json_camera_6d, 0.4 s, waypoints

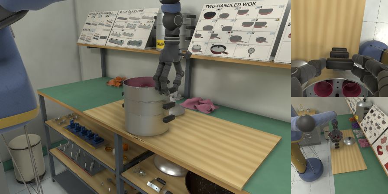R 101 -36 908, 0 95 31, -69 22 -69, 55, tips 0 -39 176, 15 38 177, -15 39 178. Camera 473, 0 -95 -31
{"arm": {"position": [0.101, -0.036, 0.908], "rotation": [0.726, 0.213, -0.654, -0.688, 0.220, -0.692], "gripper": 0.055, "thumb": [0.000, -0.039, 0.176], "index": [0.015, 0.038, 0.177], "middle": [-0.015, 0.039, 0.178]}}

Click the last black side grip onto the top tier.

{"arm": {"position": [0.100, -0.041, 0.906], "rotation": [0.726, 0.212, -0.655, -0.688, 0.223, -0.691], "gripper": 0.040, "thumb": [0.000, -0.017, 0.170], "index": [0.015, 0.021, 0.174], "middle": [-0.015, 0.021, 0.174]}}
